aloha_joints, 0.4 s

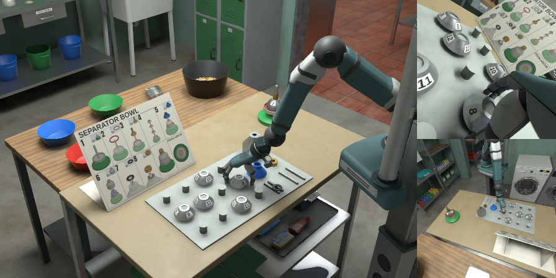R joints -53 48 115 -20 0, 369 437 26, 1 0 -100, 60 80 1, 78, tips 16 0 124, 24 93 126, 6 93 125. Torso joints 755. Base. Camera -883 1121 1158, 76 -34 -55, -41 -91 0
[-0.927, 0.831, 2.000, -0.344, -0.007, 0.81, 0.016, 0.000, 0.124, 0.024, 0.093, 0.126, 0.006, 0.093, 0.125, 0.755, 0.000, 0.000, 0.000]

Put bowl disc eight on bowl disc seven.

[-0.926, 0.832, 2.000, -0.344, -0.008, 0.68, 0.016, 0.006, 0.124, 0.024, 0.089, 0.125, 0.006, 0.088, 0.125, 0.755, 0.000, 0.000, 0.000]
